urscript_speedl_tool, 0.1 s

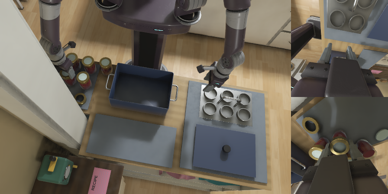R -336 982 535, 0 100 0, -90 0 44, 58. L 322 925 461, -13 99 2, -17 0 -98, 49. Base. Camera 1080, 4 92 39, 100 -4 0

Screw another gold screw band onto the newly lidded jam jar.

speedl(in_tool([-0.004, 0.005, 0.005, 0.01, 0.01, 2.28]), a=5) # right
rq_move(120) # right
speedl(in_tool([0.271, 0.039, -0.005, 0.00, -0.07, 0.00]), a=5) # left
rq_move(123) # left
set_base([0.000, 0.000, 0.00])
